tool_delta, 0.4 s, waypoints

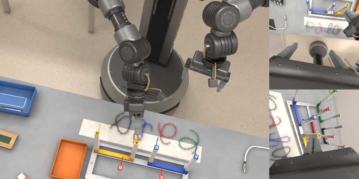R 143 1220 533, 12 74 -66, -16 -64 -75, 4. L 333 1054 645, 0 100 0, -94 0 33, 110. Camera 1422, 9 86 49, 99 -11 0

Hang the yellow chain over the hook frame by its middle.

R481490514500500500496 L500501500500500500500
